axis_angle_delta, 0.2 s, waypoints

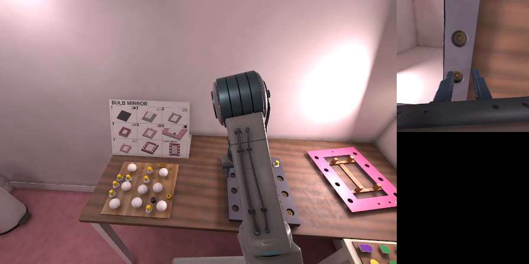R 511 -17 74, 0 -1 -100, -8 100 -1, 31. Base. Camera 7 148 782, 75 -2 -67, -2 -100 0

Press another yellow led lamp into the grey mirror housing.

position: -1.8 5.3 0.0; rotation: 0.96 0.28 0.00 0.3
